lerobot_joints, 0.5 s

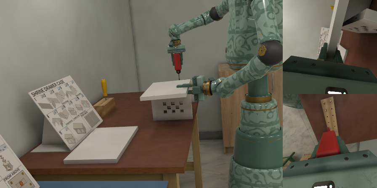R joints 48 68 -63 85 102 -90 -44, 415 -477 1010, -1 -1 -100, 100 -7 -1, 42. L joints -5 40 -52 98 -92 -47 54, 381 177 973, 95 -32 -3, -2 2 -100, 17. Torso joints 507. Base. Camera 298 1729 1297, 17 -96 -21, -98 -15 -11
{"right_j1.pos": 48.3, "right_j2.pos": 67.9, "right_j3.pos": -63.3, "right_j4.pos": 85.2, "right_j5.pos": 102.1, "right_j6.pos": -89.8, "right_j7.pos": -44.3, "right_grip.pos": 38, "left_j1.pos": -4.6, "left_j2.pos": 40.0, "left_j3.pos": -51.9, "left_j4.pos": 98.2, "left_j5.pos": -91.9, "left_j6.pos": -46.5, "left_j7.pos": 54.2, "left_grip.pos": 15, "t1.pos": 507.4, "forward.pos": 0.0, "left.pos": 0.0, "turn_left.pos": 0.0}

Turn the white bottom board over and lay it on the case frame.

{"right_j1.pos": 47.6, "right_j2.pos": 67.4, "right_j3.pos": -63.3, "right_j4.pos": 84.4, "right_j5.pos": 101.3, "right_j6.pos": -88.7, "right_j7.pos": -44.9, "right_grip.pos": 29, "left_j1.pos": -4.5, "left_j2.pos": 39.9, "left_j3.pos": -52.1, "left_j4.pos": 97.7, "left_j5.pos": -93.1, "left_j6.pos": -47.8, "left_j7.pos": 56.1, "left_grip.pos": 0, "t1.pos": 507.7, "forward.pos": 0.0, "left.pos": -0.1, "turn_left.pos": 0.0}
